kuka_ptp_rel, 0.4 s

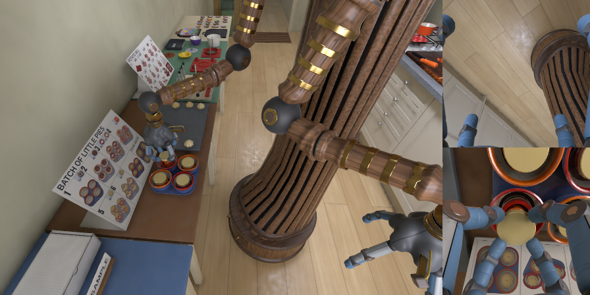R joints -4 10 -12 78 2 -88 -9, 599 -115 91, 0 0 -100, 91 41 0, 51, tips 0 -35 179, 35 0 178, 0 35 178, -35 0 178. L joints -23 26 128 120 -20 -103 53, 110 590 223, 0 0 -100, 97 -25 0, 195, tips 0 110 179, 110 0 179, 0 -110 179, -110 0 179. Torso joints 707. Base. Camera 580 623 841, -23 -66 -72, -94 34 -1

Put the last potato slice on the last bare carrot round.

R: PTP_REL {A1 -0.20, A2 0.46, A3 -0.04, A4 -2.88, A5 0.11, A6 2.41, A7 0.11}
R: GRIP(35.7)
